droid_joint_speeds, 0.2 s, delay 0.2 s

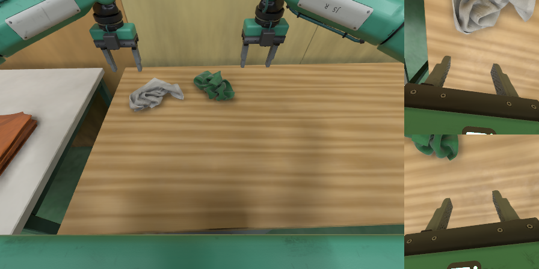R joints 100 33 -87 86 -85 98 -128, 660 -171 1028, 6 0 -100, 2 -100 1, 70. L joints 97 40 -84 86 95 -101 48, 654 242 1016, -1 0 -100, 3 -100 0, 70. Torso joints 552. Base. Head 0 52. Camera 131 0 1336, 61 0 -79, 0 -100 0

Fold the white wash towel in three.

[-0.03, -0.49, -0.04, -0.64, -0.12, -0.12, -0.16, 0.36, -0.02, -0.23, -0.08, -0.50, -0.06, 0.09, -0.28, 0.36, -0.004, 0.000, 0.000, 0.00, 0.00, 0.00]
